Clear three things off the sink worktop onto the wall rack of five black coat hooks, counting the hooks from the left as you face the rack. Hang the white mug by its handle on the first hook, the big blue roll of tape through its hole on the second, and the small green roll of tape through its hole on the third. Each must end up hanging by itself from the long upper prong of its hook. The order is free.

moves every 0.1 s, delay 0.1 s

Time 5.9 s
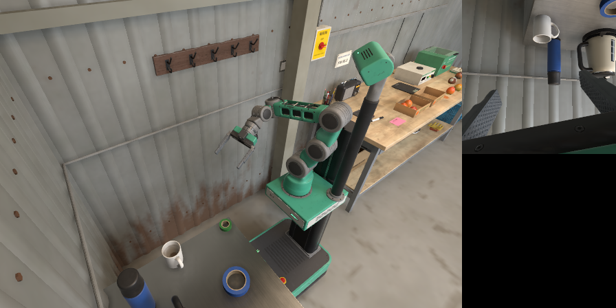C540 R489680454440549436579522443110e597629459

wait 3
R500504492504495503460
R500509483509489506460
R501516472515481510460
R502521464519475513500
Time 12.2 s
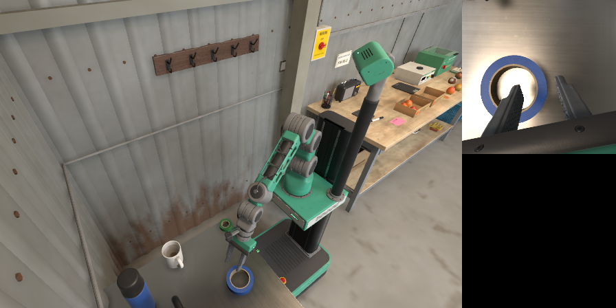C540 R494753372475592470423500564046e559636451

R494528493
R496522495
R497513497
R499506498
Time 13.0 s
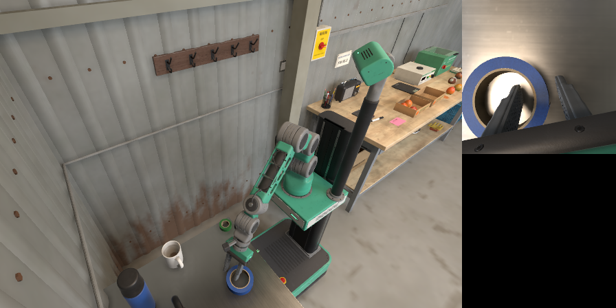C540 R492766370475592471423500564046e554642444

R500500500500500500460
hold
R500500500500500500463
hold
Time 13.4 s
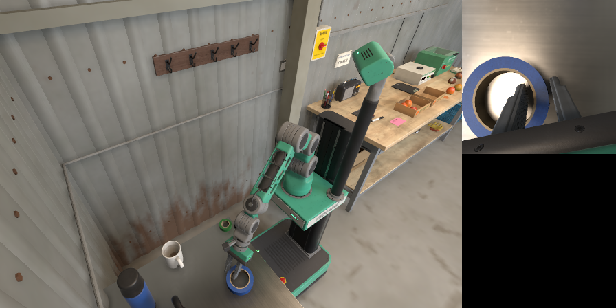C540 R492766370475592471423500564027e554642444

hold
hold
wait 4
R500494501
R499486501
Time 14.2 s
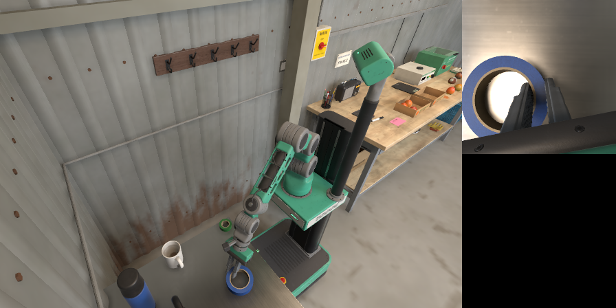C540 R492765370476592471423500564019e554642444

R498473504500501500500
R497464509500503500500
R495457519501505500500
R493452528502508501500
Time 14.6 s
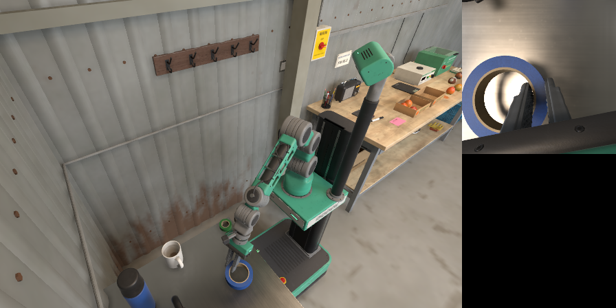C540 R491754372474592471425500566019e557638448

R492451538502510501500
R491450543502511502500
R491451547503512502500
R490452550503513502500
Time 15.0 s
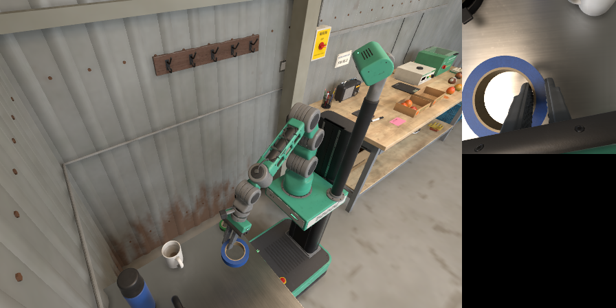C540 R488734388469592477435497576019e566631461

R490454551503513502500
R490455552503512503500
R490456553503512503500
R490457555503513504500
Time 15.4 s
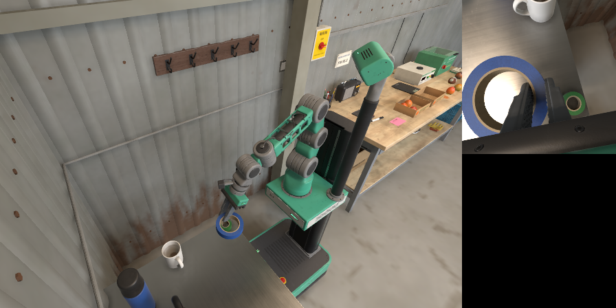C540 R484715409462591486449492585019e578628473

R489458556503513504500
R489459556502513504500
R489459556502513504500
R489460557502514505500
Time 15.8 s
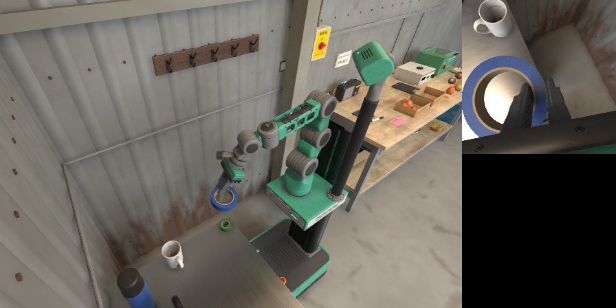C540 R480698431456589495465488593019e588627481

R489460557502514506500
R490461558502514506500
R491461559501514506500
R491462560501514507500
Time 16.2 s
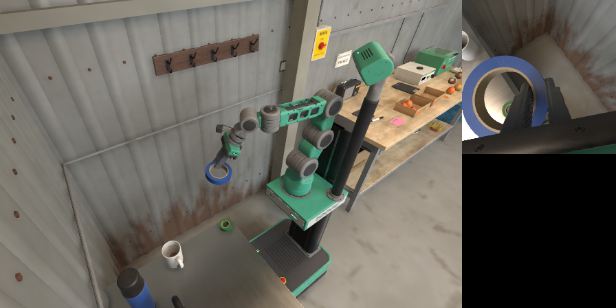C540 R477682454449586505483484597019e595628484

R492462560502514508500
R493463561502514509500
R494463561503514509500
R495463562503515509500
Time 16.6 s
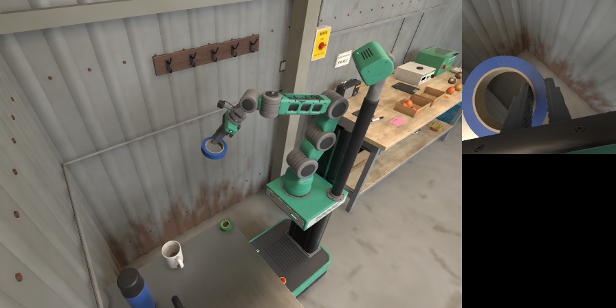C540 R474667479442580517504482598019e600629482

R495463562503515510500
R496463563504516511500
R497463562505516512500
R497462562505516512500
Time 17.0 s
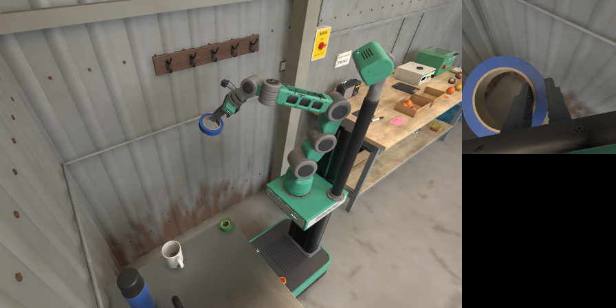C540 R473652504437570532527480594019e602629478

R497462563505516513500
R496462563505516513500
R496461563506516514500
R495461562506515514500
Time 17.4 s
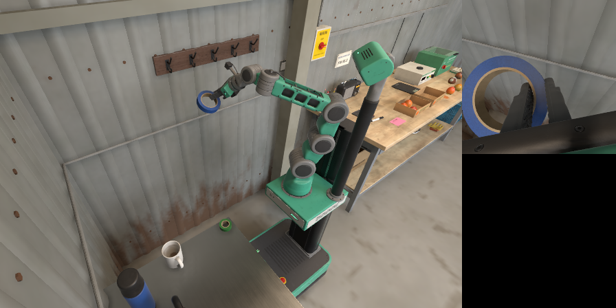C540 R472637529435557550550481585019e599628474

R494462563507515515500
R492463563507514515500
R491464564507514516500
R490466563506513516500
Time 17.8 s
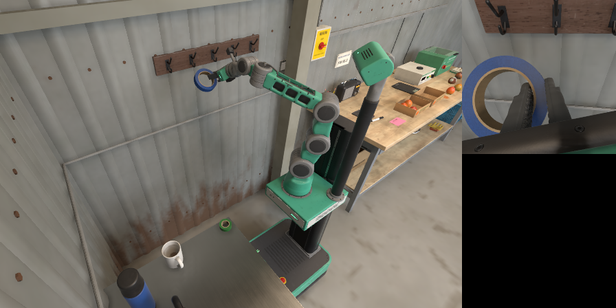C540 R469622554438540567569487572019e591626472

R489468562506511516500
R488471560506510515500
R487477552505507512500
R486483543504505509500
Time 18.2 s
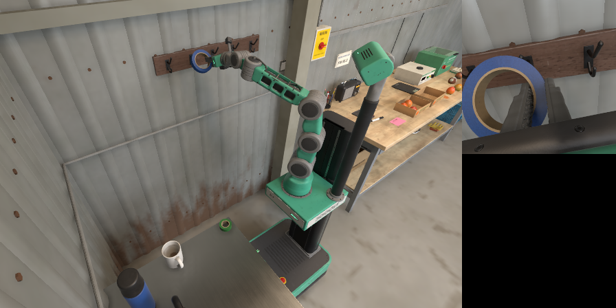C540 R465610578442523579580497560019e578626477

R488489530
R491494518
R495497507
R498499502
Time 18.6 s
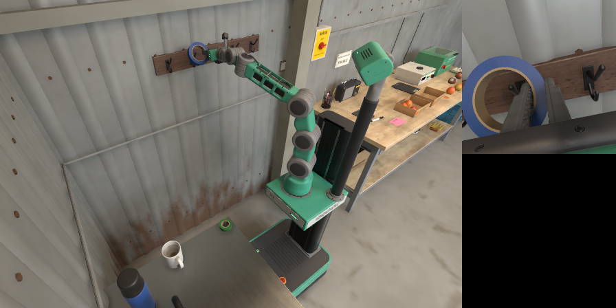C540 R461606589444517581582500557019e568627482

hold
hold
R500500500500500501500
hold
hold
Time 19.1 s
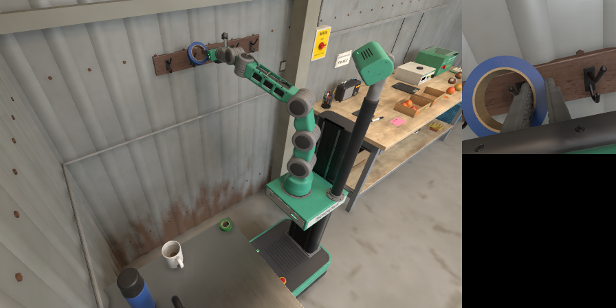C540 R461606590444517581582500557019e568627483

R498504504500501500500
R495509509
R491518514502501501500
R489523517505501503500
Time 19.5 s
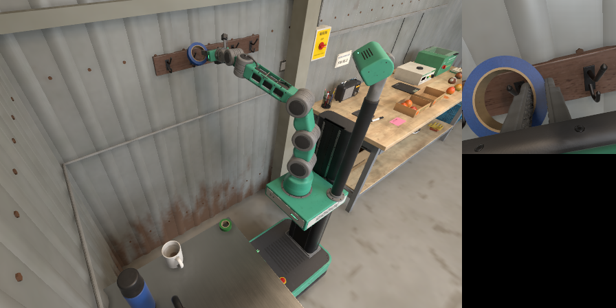C540 R460608591444517581583500556019e567627484

R488525517509501506500
R489521515513500509500
R491519514515500511500
R492515513516500512500
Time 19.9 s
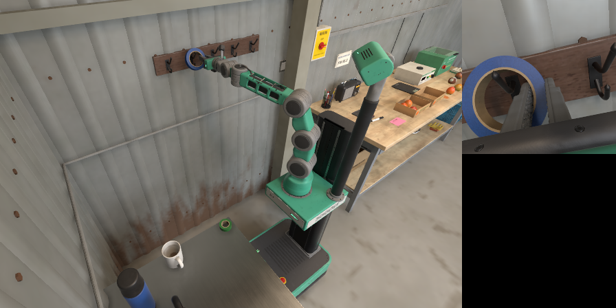C540 R455617598445503583583500556019e565628485

R492511511517500511500
R493509509516500510500
R495507507513500509500
R497504505509500506525
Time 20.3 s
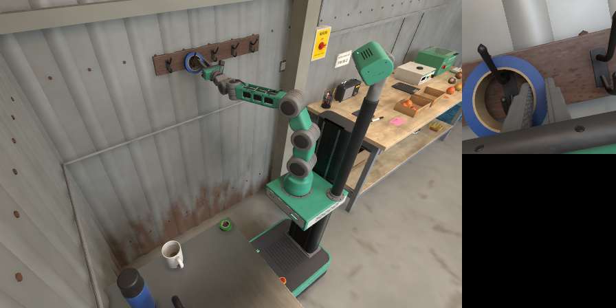C540 R452623603446476581583500556019e560631489

R499502502505500503500
hold
R500499500
hold
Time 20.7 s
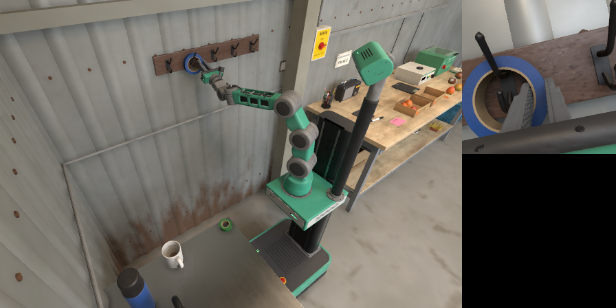C540 R451624604447466578583500556019e556633492

hold
hold
hold
hold
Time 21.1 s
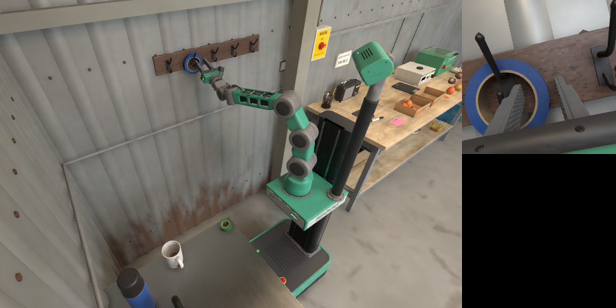C540 R451624604448466578583500556044e556633492

hold
R504500495
R509501488
R515501478
R519501469499499499540
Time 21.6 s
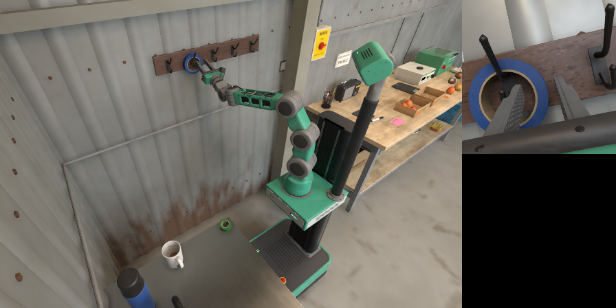C540 R454624601448467578583500556044e558632491

R519505461498499497540
R517511454496499494540
R511519449494499489540
R507528446492498484540
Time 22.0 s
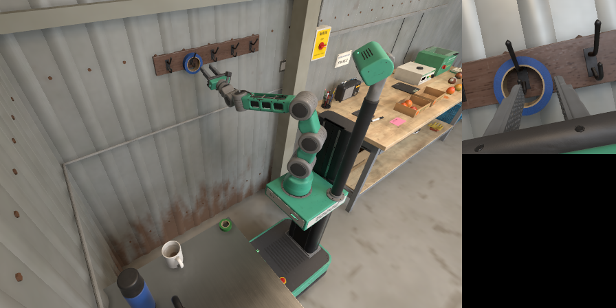C540 R461627584445473579582497557047e570629481

R503534446490497481536
R501540447489496479500
R499543448490495479500
R499545448490495479500
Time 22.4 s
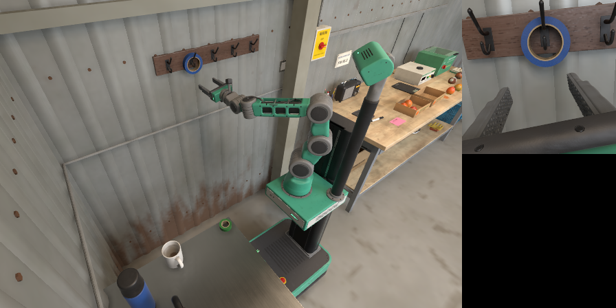C540 R462642562437499578577484562083e585628474

R499545447490494479500
R498546446490493479500
R498545445491491480500
R498545443491490480500
